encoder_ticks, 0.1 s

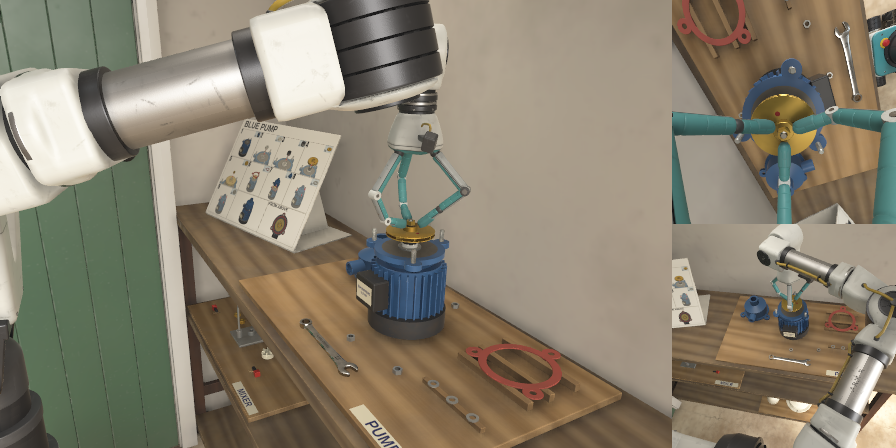R joints 111 24 -99 92 105 -88 -65, 629 -50 168, 0 0 -100, -66 75 0, 22, tips 0 -18 168, 15 9 167, -15 9 167. Torso joints 301. Camera 176 -742 460, 40 86 -31, 91 -42 1
3311,2326,921,3095,3243,1050,1306,22,0,-18,168,15,9,167,-15,9,167,301

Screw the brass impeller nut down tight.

3292,2329,946,3098,3223,1033,938,23,0,-18,168,15,9,167,-15,9,167,301
